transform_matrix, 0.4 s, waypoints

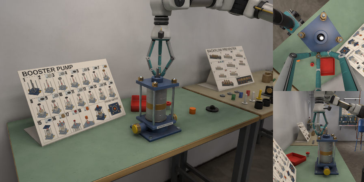R 531 158 234, 0 0 -100, 96 29 0, 14, tips 0 -13 198, 11 7 198, -13 7 199. Camera -149 811 458, 75 -58 -31, -61 -79 1
matrix: -0.291 0.957 -0.003 0.531 0.957 0.291 0.000 0.158 0.001 -0.003 -1.000 0.234; gripper: 0.014; thumb: 0.000 -0.013 0.198; index: 0.011 0.007 0.198; middle: -0.013 0.007 0.199

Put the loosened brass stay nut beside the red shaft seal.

matrix: -0.971 0.240 -0.005 0.531 0.240 0.971 -0.001 0.158 0.004 -0.002 -1.000 0.235; gripper: 0.000; thumb: 0.000 -0.003 0.194; index: -0.003 -0.002 0.192; middle: 0.004 -0.001 0.192
